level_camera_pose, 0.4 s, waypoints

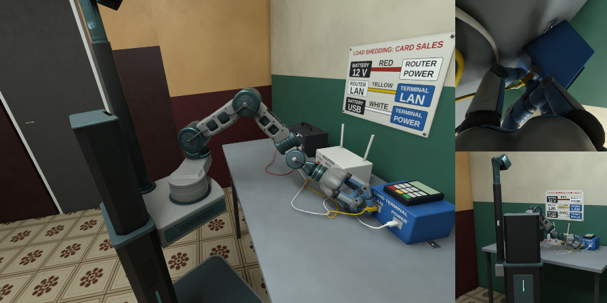R 404 440 520, 69 37 -62, 27 -93 -25, 5, tips 0 -26 158, -22 0 96, 0 -2 148, 16 0 128. Base. Camera 497, -4 39 92, 99 10 0
R601610380569537438527407475005t500500500i500500500m500500500r500500500 B500500500

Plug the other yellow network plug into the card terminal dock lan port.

R603610381570536438527407475000t500526488i499500501m500491495r503500497
